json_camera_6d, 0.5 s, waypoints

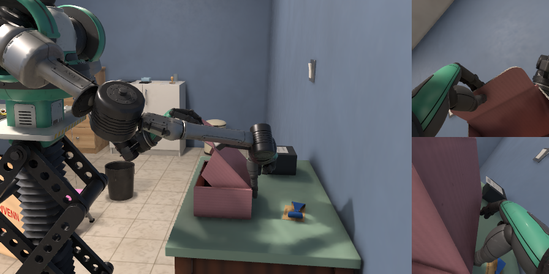R 137 124 1045, 3 87 50, 17 -50 85, 89, tips 12 -5 124, 23 99 125, 6 98 125, -10 40 66, -21 39 59. L -22 -25 1050, 98 20 -2, -19 95 24, 0, tips 15 -43 124, 23 -55 126, 5 -56 125, -10 -40 59, -21 -40 54. Base. Camera 450, 1 -97 -25
{"right": {"position": [0.137, 0.124, 1.045], "rotation": [-0.984, -0.063, 0.164, 0.174, -0.496, 0.851], "gripper": 0.089, "thumb": [0.012, -0.005, 0.124], "index": [0.023, 0.099, 0.125], "middle": [0.006, 0.098, 0.125], "ring": [-0.010, 0.040, 0.066], "little": [-0.021, 0.039, 0.059]}, "left": {"position": [-0.022, -0.025, 1.050], "rotation": [-0.072, 0.232, -0.970, -0.188, 0.952, 0.241], "gripper": 0.000, "thumb": [0.015, -0.043, 0.124], "index": [0.023, -0.055, 0.126], "middle": [0.005, -0.056, 0.125], "ring": [-0.010, -0.040, 0.059], "little": [-0.021, -0.040, 0.054]}, "base": [0.000, 0.000, 0.000]}

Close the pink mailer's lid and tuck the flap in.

{"right": {"position": [0.136, 0.125, 1.047], "rotation": [-0.984, -0.067, 0.164, 0.175, -0.496, 0.850], "gripper": 0.088, "thumb": [0.018, -0.004, 0.125], "index": [0.025, 0.098, 0.125], "middle": [0.006, 0.098, 0.125], "ring": [-0.010, 0.040, 0.066], "little": [-0.021, 0.039, 0.059]}, "left": {"position": [-0.021, 0.024, 1.061], "rotation": [-0.085, 0.239, -0.967, 0.060, 0.970, 0.234], "gripper": 0.000, "thumb": [0.014, -0.043, 0.124], "index": [0.024, -0.056, 0.127], "middle": [0.005, -0.057, 0.126], "ring": [-0.010, -0.041, 0.059], "little": [-0.022, -0.040, 0.053]}, "base": [0.000, 0.000, 0.000]}
